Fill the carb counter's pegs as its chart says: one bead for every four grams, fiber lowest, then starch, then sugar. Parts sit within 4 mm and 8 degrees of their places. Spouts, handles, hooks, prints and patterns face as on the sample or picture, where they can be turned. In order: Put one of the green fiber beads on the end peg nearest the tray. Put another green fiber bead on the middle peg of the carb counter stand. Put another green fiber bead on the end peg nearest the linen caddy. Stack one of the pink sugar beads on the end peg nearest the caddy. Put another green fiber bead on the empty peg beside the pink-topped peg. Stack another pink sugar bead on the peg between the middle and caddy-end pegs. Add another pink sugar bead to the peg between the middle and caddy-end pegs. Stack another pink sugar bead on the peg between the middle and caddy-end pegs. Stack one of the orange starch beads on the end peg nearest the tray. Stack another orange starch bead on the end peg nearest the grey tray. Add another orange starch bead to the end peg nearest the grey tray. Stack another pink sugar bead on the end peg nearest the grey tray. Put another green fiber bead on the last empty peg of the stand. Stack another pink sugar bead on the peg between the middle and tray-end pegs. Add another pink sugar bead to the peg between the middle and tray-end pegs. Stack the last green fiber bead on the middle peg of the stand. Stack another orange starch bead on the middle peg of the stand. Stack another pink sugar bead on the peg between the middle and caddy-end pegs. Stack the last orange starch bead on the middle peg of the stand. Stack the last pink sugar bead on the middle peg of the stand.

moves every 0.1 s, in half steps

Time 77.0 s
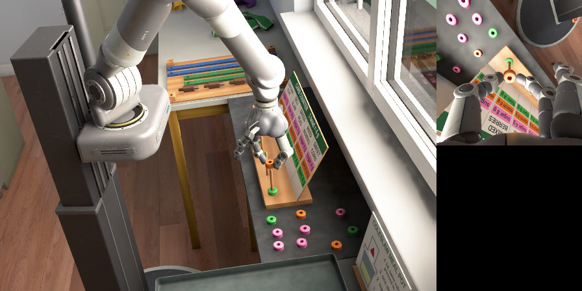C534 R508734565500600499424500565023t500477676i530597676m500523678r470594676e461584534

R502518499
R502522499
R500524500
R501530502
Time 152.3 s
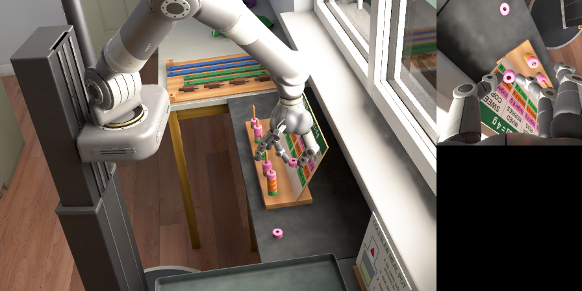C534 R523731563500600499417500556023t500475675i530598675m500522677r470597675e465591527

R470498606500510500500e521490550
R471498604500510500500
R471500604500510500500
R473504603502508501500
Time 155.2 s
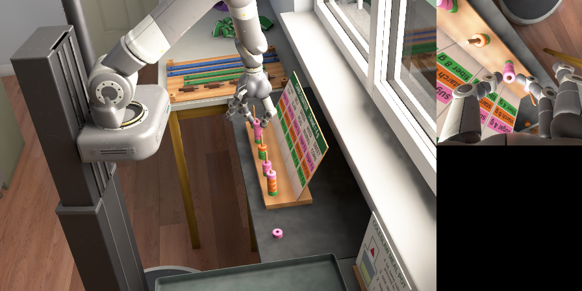C534 R503744636500600500424500565027t500474676i530596676m500524678r470594676e486600574

Rt500495500m500504500
Rt500494500i500514493m500505500r500514493
Ri500517491r500517491
Ri500517490m500503500r500521488
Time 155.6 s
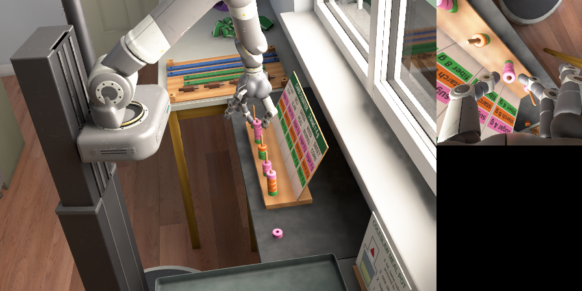C534 R503744636500600500424500565037t500468676i530608669m500529678r470607670e486600574

R500498500i500515489m500502500r500515490
R501486502500502500500i500513490r500512491
R502474508500504500500i500510492r500509493
R508462523498514501500i500506495r500507495
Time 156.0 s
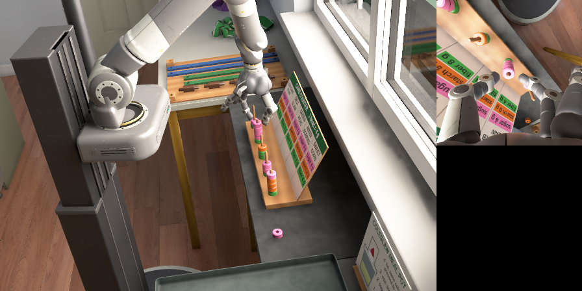C534 R503740637500600500426500567039t500468676i530623659m500530678r470622659e484599573

R515458537497526503500
R516466543497532503500
R516478541497534503500
R512486536497536505500r500501499
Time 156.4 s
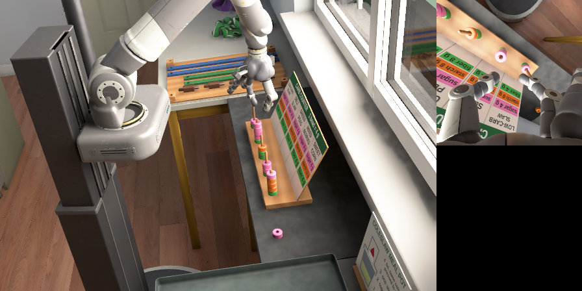C534 R506733646497600498445500583039t500468676i530624657m500530678r470623658e483598578

R511492532497536505500
R513494530499536502500r500502498
R511494530499534502500
R508496529499534504500
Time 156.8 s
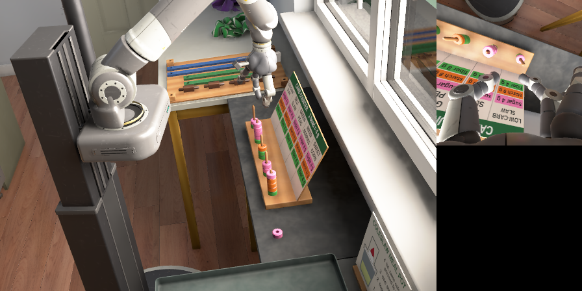C534 R509732653493600497469501595039t500468676i530624657m500530678r470623659e484601583

R508500527499536504500
R508500527499536504500
R508500529499534504500
R506502529501534504500r500503497
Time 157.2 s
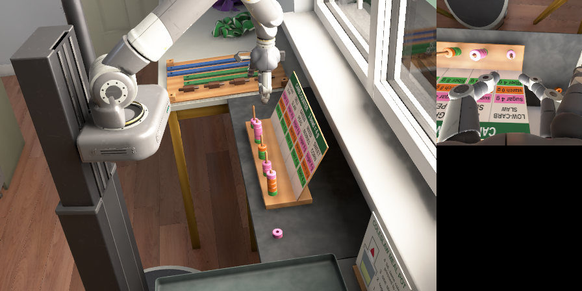C534 R510732660489599499496501600039t500468676i530624657m500530678r470623659e485604588

R506504527501534504500e509516510
R504504528501534504500
R506506527501536504500
R504508528501536504500
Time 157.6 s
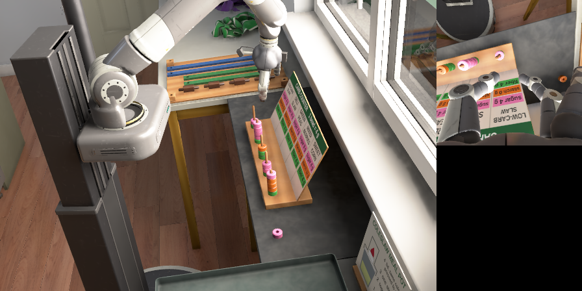C534 R511734666486599502524501597039t500468676i530624657m500530678r470622659e487607591

R503506526501534504500
R503506526503534503500
R503508526503536503500
R501510527503536503500
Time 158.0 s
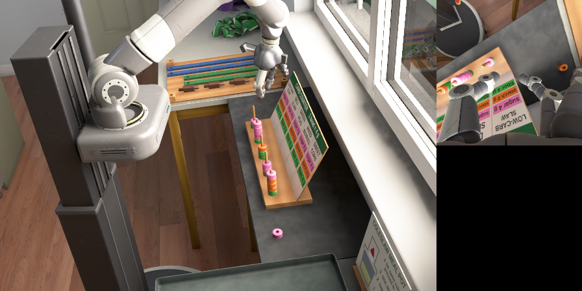C534 R512735672485599508549501587039t500468676i530624657m500530678r470622659e488609594

R501510527503534503500
R501510525503534503500
R501510525503534503500
R501512525502534501500
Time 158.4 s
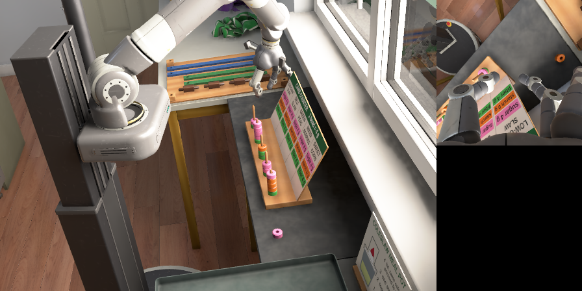C534 R512738678485598513570501571039t500468676i530624657m500530678r470622659e488611597

R501512527504536501500
R501512525505536503500
R501510525505534503500
R501510525504534501500
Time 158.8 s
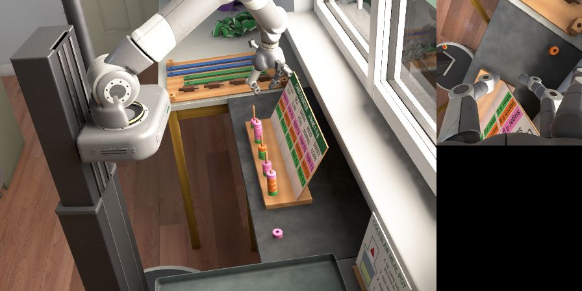C534 R513740684488597520587501549039t500468676i530624657m500530678r470622659e487612600

R501512525504536501500
R503512524504536501500e497504511
R505512524504534501500
R505510526504534501500
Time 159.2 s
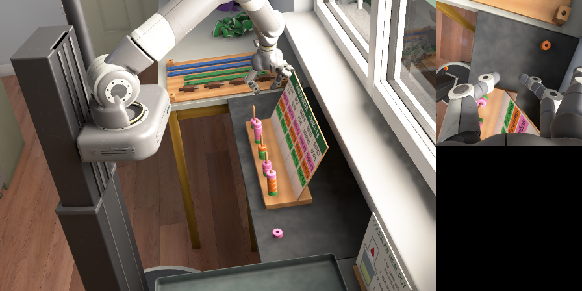C534 R514743689493597525597501524039t500468676i530624657m500530678r470622659e486613603

R505510526506536500500
R507510525506536498500
R507510523504534499500
R509510524504534499500
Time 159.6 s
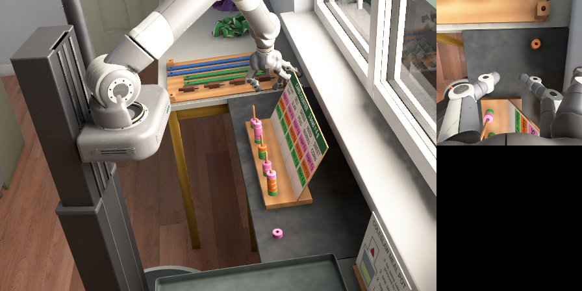C534 R515745695500596529600501497039t500468676i530624657m500530678r470622659e483613609

R509512524506536498500
R508510523506536498500
R510510522504534499500
R513510523503534497500
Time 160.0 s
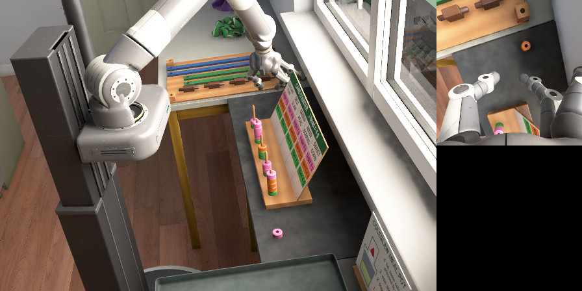C534 R518748700509595531596501470039t500468676i530624657m500530678r470622659e478613616

R513512523503536497500
R514510521503536497500
R516508520505536496500
R519508522505534496500
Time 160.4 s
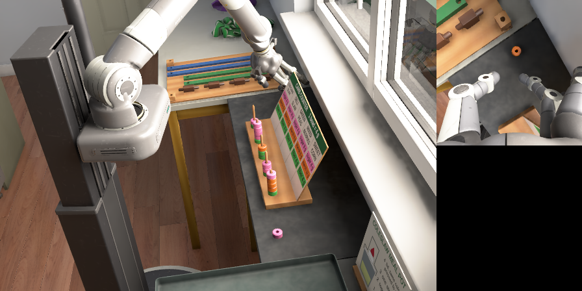C534 R521750705519593530584501445039t500468676i530624657m500530678r470622659e470614626

R521510523503534497500
R526512526503536495500
R529514527503536495500
R535518536503534495500
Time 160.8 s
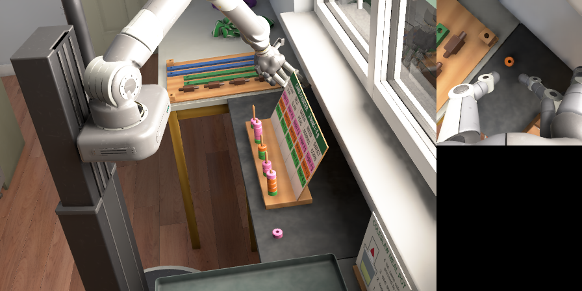C534 R528753711529592526566501425039t500468676i530624657m500530678r470622659e462620637

R540524539501528496500
R531526529501518496500
R518520518501508498500
R508510506
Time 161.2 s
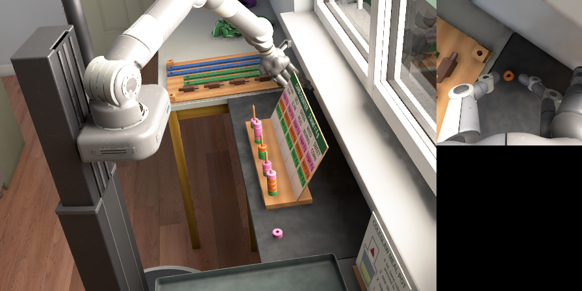C534 R534758717533592523557500418039t500468676i530624657m500530678r470622659e460631644

R504504501
hold
hold
R500500500
hold
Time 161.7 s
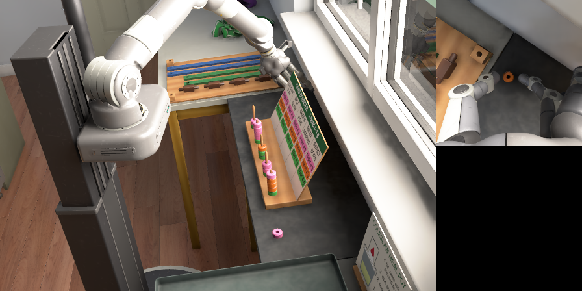C534 R534758717533592523557500418039t500468676i530624657m500530678r470622659e460632644

R500502500
R498512499
R498524499
R498528499
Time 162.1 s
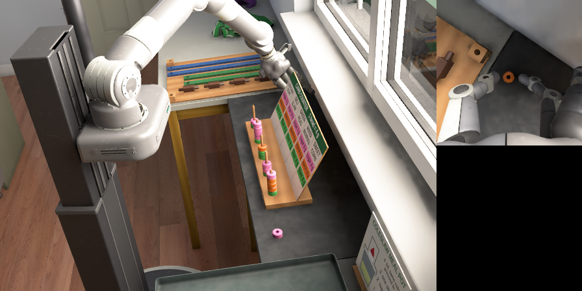C534 R534762717533592523557500418039t500468676i530624657m500530678r470622659e460634645

R500526500t500504500m500496500r500502498
R500518500t500507500m500493500
R500510500t500503499i500498501m500496499r500501499
R500504500t500502500i500501500m500498500r500503497
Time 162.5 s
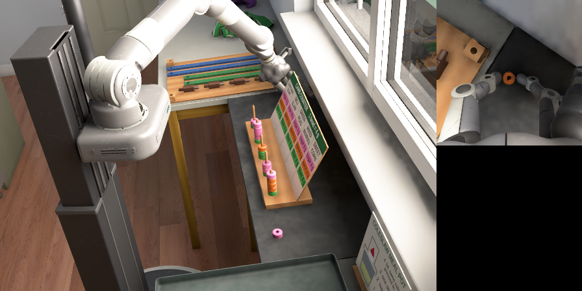C534 R534765717533592523557500418030t500472675i530623658m500525677r470621660e460638646

Rt500504500m500496500
R499502498m500497501
Rm500496500
Rt500504500m500497500
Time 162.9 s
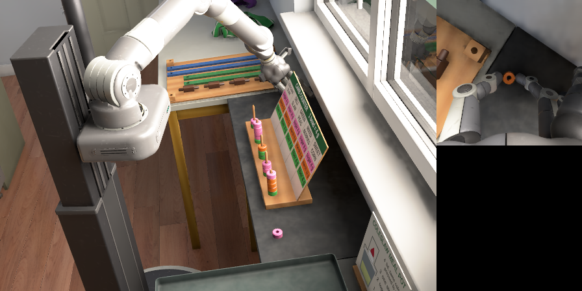C534 R534765717533591523557500418026t500474676i530625657m500523678r470621660e461637646

Rt500502499i500499501m500496498r500503497
R499502496t500505498i500494505m500492497r500499501
R492492494i500493506m500492497r500494504
R482480488500502500500t500506499i500492506m500492498r500492506
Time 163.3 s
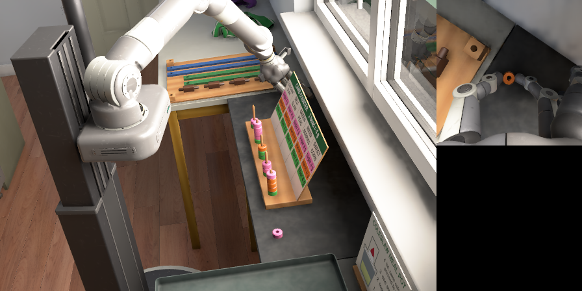C534 R532764716533592523557500418023t500475675i530619661m500522677r470617664e460636645

R463456486499506498500t500503499i500492506m500495499r500493505
R445438482498512499500t500502500i500492506m500497500r500493505
R431426484498520501500i500494505r500496503
R426424481500528500500i500494504m500495498e414428506
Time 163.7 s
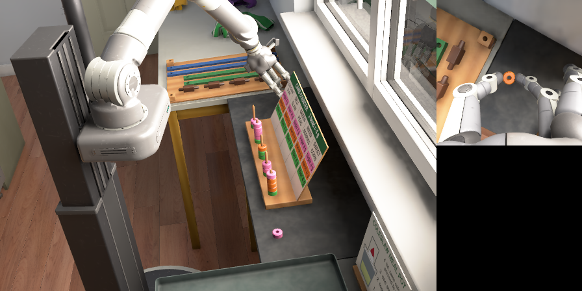C534 R520751712536591519547500412024t500475676i530611667m500522678r470610669e448622647

R429426470500532500500t500503499i500495503m500494498r500499501e409432501
R437430453498536501500t500504499m500493498r500499501
R450440433498536501500i500494503m500493498r500498501
R464450417498536501500t500505498i500493504m500492497
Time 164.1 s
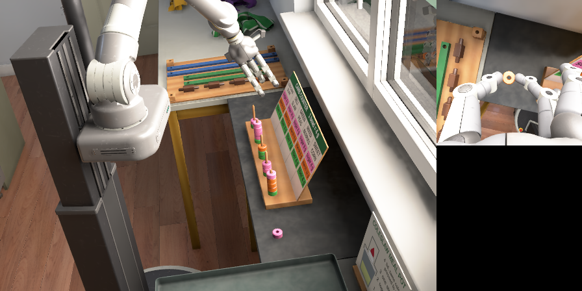C534 R508737700540591510523501403023t500475676i530605671m500521678r470608670e429608645

R479462404498538501500i500492505r500498501
R490472399498538501500t500506498i500493504r500495503
R496480397498536501500i500494503m500492498r500494503
R500486396498536501500
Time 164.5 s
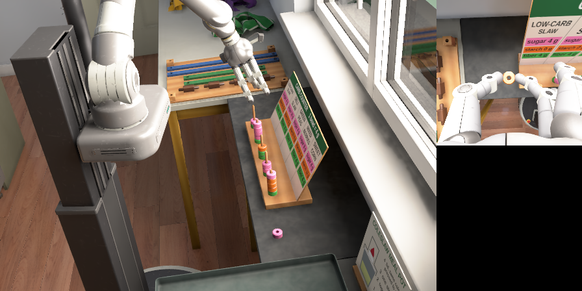C534 R505731678540591499496501400023t500475675i530597676m500521678r470603673e420599640

R499490394498538501500i500497501r500496502
R499492394498536501500r500495502e488482487
R499496392498534499500e494484487
R499502392498534499500r500495502e497488488
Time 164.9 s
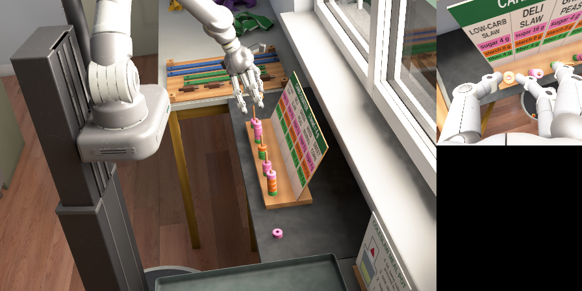C534 R505730655539591488469501405023t500475675i530595676m500521678r470597675e417594637

R497504395498528501500t500504499i500501500m500493498e502488487
R497506395498520501500t500505499i500502499m500492497r500499500
R497508393498512501500m500493498
R497510393t500503500i500504498m500496499r500504498
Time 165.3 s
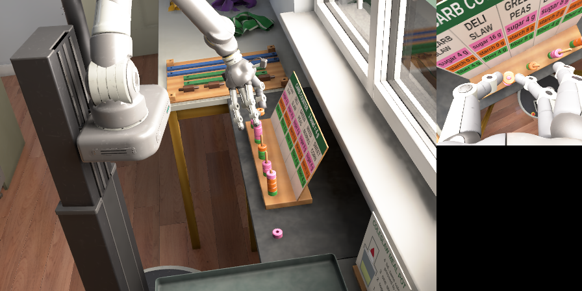C534 R504732631537591483457500410023t500475676i530596676m500522678r470596675e419591633

R496512399i500508496r500509496
R495512410i500510495r500511495
R496508435t500503499i500509495m500495498r500509495
R497506461
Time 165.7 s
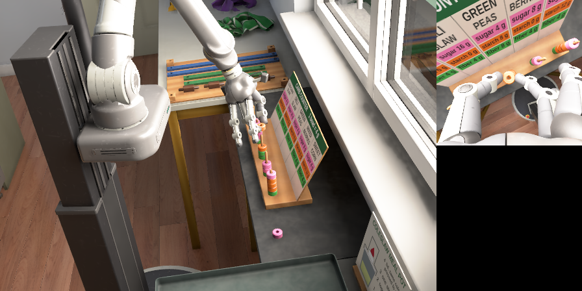C534 R504734614537591483457500410024t500475676i530606671m500522678r470606670e425587627

R499502482i500504497r500504498
R500500494
hold
hold
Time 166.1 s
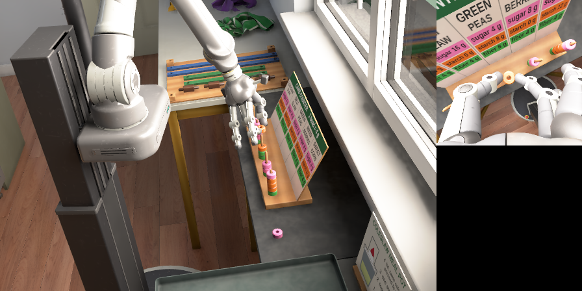C534 R504734613537591482457500410024t500475676i530609668m500522678r470610669e426587627

R499508498i500501499m500496499r500502498
R499518496
R499522496
R499524498i500501500r500499500
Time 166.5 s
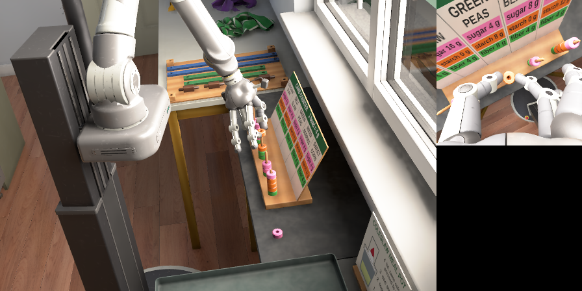C534 R503738612537591482457500410024t500475676i530610668m500522678r470612667e428589629

R500526500
R500530500
R499532498
R499532498t500502499m500497499
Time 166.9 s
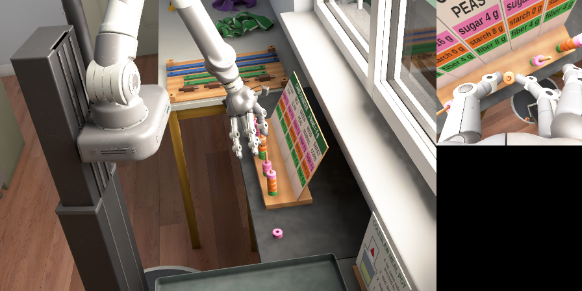C534 R503745612537591482457500410024t500475676i530611668m500522678r470610668e433593632

R499524498t500501500m500499500
R499516498t500499500m500501500
R498508501t500498500m500503500
Rt500497500m500504500
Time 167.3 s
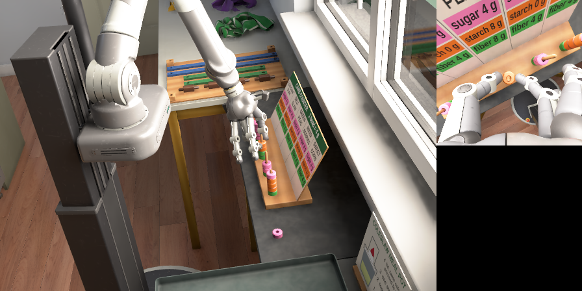C534 R503748612537591482457500410027t500473676i530610668m500524678r470610668e435596634

Rt500496500m500505500
Rt500494500i500507495m500506500r500507495
Ri500510492m500505500r500510493
Ri500511491r500510493
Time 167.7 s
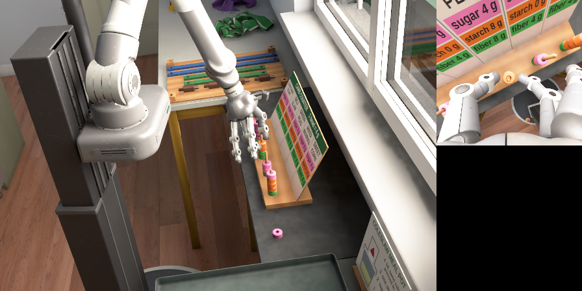C534 R503748612537591482457500410038t500468676i530617663m500530678r470616663e435596634

R501498498i500508493r500508494
R503490495i500505496r500506495
R508478491
R521462478r500503498
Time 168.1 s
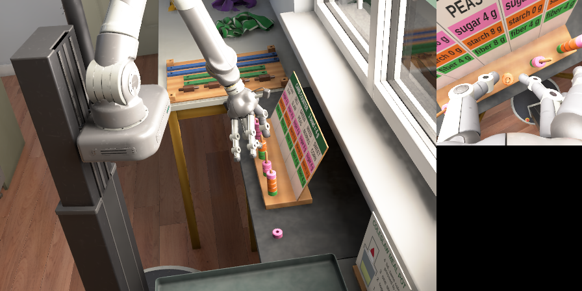C534 R505744611537591482457500410040t500467676i530624657m500530678r470623658e435594632

R534452459i500501499
R544450442
R546456429
R538468414501504504500
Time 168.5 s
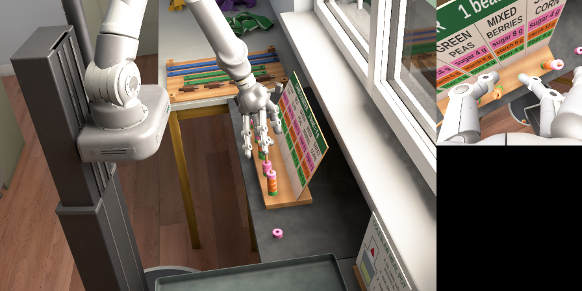C534 R514734597536592482457500410040t500467676i530624657m500530678r470625657e440586620

R528480407504506505500
R516492410505510509500
R509500421506514513500
R506504426508514512500e546492427
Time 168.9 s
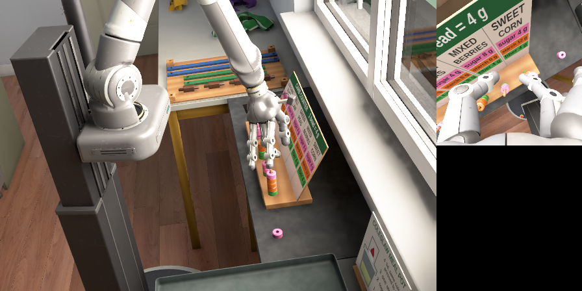C534 R517733578528595483449500414040t500467676i530624657m500531678r470625657e451580602

R502510425508514514500e545498431
R497516424510516514500e546504435
R494522421511518516500e548510434
R492528415511518516500e552518433
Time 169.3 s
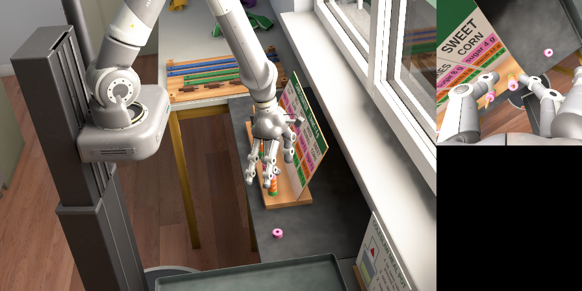C534 R516737561515598488439500421040t500467676i530624657m500531678r470625657e461581587

R488536412513520517500e555524437
R484540413515520517500e557530430
R482544414515518515500
R479546412512516511500
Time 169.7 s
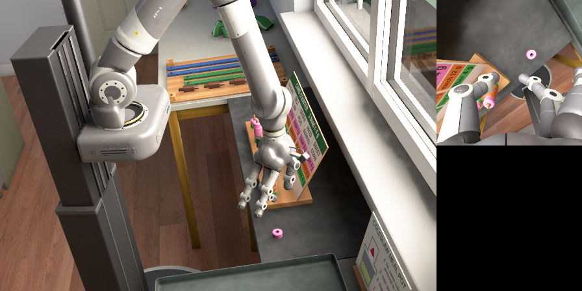C534 R512746542502600497428500430040t500467676i530624657m500531678r470625657e474588572

R478548417509510508500
R481548426
R484542442501502502500
R490530465500502500500
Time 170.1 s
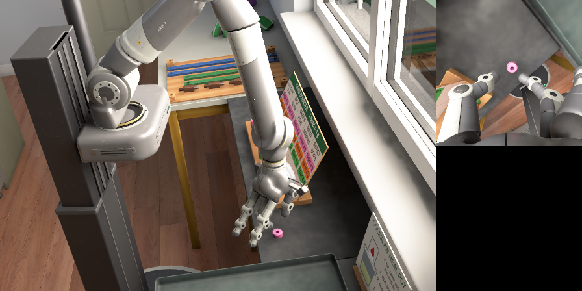C534 R508756527499600500426500433040t500467676i530624657m500531678r470625657e481595556

R495518483
R498508494
R499504498
hold
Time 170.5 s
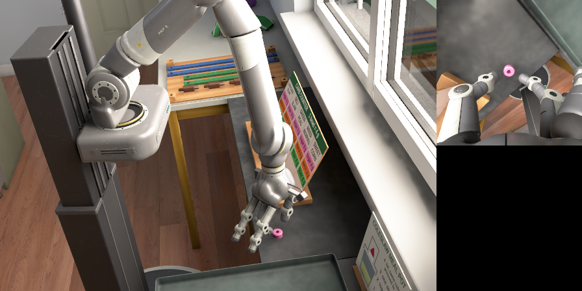C534 R508758526500600500426500433040t500467676i530624657m500531678r470625657e482597552

hold
hold
R499512498
R499524498
R500530500
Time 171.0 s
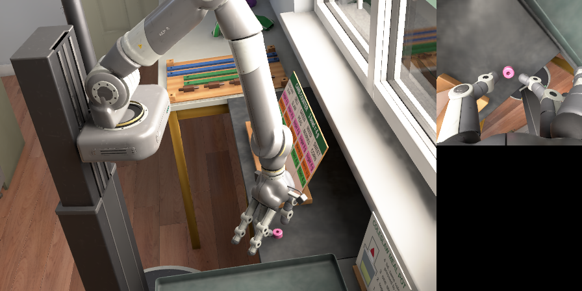C534 R508761526500600500426500433040t500467676i530624657m500531678r470625657e484599551

R501526502t500505500m500495500
R498518501t500511500
R499510498t500506500m500495500
R500506500t500506500m500495500
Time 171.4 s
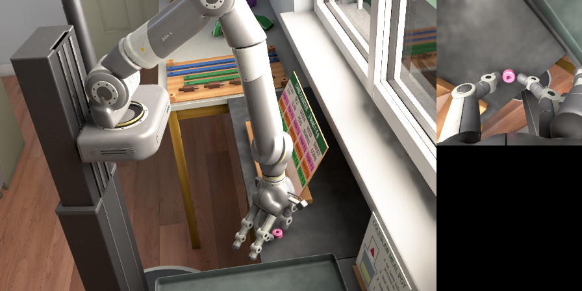C534 R508765526500600500426500433029t500474676i530624657m500526678r470625657e486603548

Rt500504500m500495500
Rt500501500m500499500
R500502500t500504499i500499502m500495498r500499501
Rt500506498i500496504m500491497r500494505
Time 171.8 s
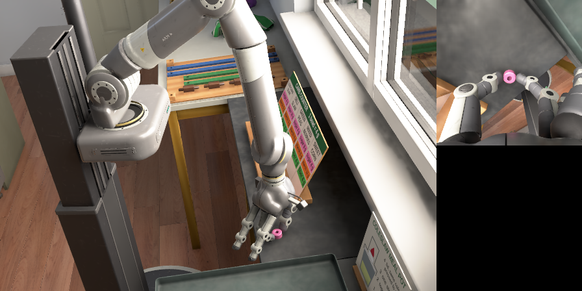C534 R508765526500600500426500433025t500476676i530625657m500524678r470624657e486603548

Ri500493506m500491497r500491508
R498500501t500507498i500493506m500491497r500491507
R497488503i500492506r500492506
R493472512i500492506r500492506
